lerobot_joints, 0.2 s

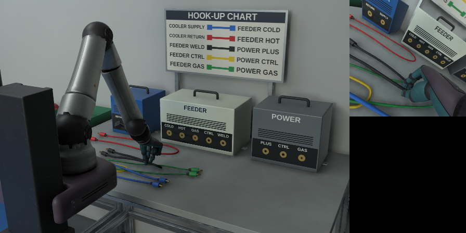R joints -19 46 -18 120 -22 -28 38, 527 58 864, 6 12 -99, 100 -2 5, 5, tips 16 35 126, 24 55 127, 7 55 127, -10 42 56, -22 42 51. Torso joints 734. Base. Camera -722 -812 1547, 82 48 -31, 50 -86 -2
{"j1.pos": -18.8, "j2.pos": 46.4, "j3.pos": -17.6, "j4.pos": 119.7, "j5.pos": -22.1, "j6.pos": -28.0, "j7.pos": 38.1, "grip.pos": 5, "thumb_x.pos": 15.7, "thumb_y.pos": 34.9, "thumb_z.pos": 126.2, "index_x.pos": 24.3, "index_y.pos": 55.0, "index_z.pos": 126.6, "middle_x.pos": 6.8, "middle_y.pos": 55.3, "middle_z.pos": 126.9, "ring_x.pos": -10.4, "ring_y.pos": 42.4, "ring_z.pos": 56.1, "little_x.pos": -21.9, "little_y.pos": 41.7, "little_z.pos": 51.2, "t1.pos": 734.5, "forward.pos": 0.0, "left.pos": 0.0, "turn_left.pos": 0.0}

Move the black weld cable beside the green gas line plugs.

{"j1.pos": -15.2, "j2.pos": 45.3, "j3.pos": -15.6, "j4.pos": 118.4, "j5.pos": -26.7, "j6.pos": -24.7, "j7.pos": 39.7, "grip.pos": 0, "thumb_x.pos": 15.8, "thumb_y.pos": 50.7, "thumb_z.pos": 122.1, "index_x.pos": 22.3, "index_y.pos": 46.7, "index_z.pos": 124.0, "middle_x.pos": 6.0, "middle_y.pos": 47.5, "middle_z.pos": 123.1, "ring_x.pos": -10.2, "ring_y.pos": 42.2, "ring_z.pos": 56.1, "little_x.pos": -21.3, "little_y.pos": 40.9, "little_z.pos": 51.5, "t1.pos": 734.5, "forward.pos": 0.0, "left.pos": -0.1, "turn_left.pos": 0.0}
